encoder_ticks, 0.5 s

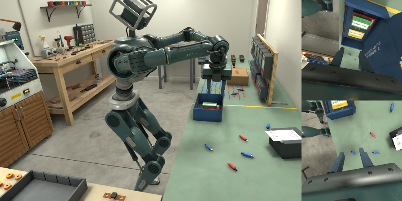R joints 112 55 -105 75 114 -93 -70, 513 -348 248, -3 24 -97, 100 0 -3, 44. L joints 102 35 -99 99 -62 58 -32, 461 15 208, -2 -55 -84, 100 0 -3, 44. Torso joints 371. Base. Camera 516 -1285 607, -28 88 -39, 96 27 -8
3321,2678,856,2901,3349,985,1254,44,3204,2441,924,3171,1338,2707,1682,44,371,0,0,2048

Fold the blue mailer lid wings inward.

3321,2678,855,2901,3348,986,1254,44,3203,2441,924,3171,1337,2707,1681,44,371,-13,48,2040
